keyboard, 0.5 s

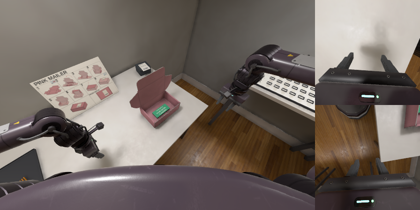R 369 482 339, 0 100 0, -61 0 80, 50. L -311 575 132, 1 100 0, 66 0 -75, 84. Base. Head 0 54. Camera 691, 0 81 58, 100 0 0

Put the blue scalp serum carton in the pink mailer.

L> a114 f6 s85
